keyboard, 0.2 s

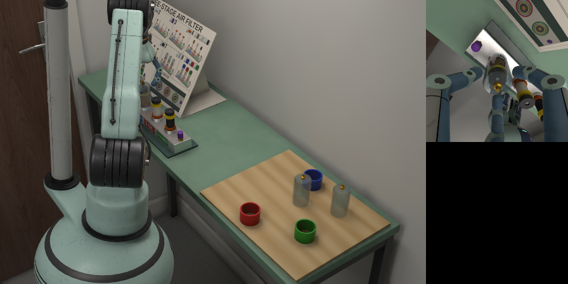R -232 1011 1700, 0 100 -1, 75 -1 -66, 51, tips 0 -32 147, 29 17 147, -29 18 147. Base. Camera 1991, -1 59 81, 100 1 0

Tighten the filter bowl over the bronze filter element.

> q25 index -1 -1 0 middle 1 -1 0
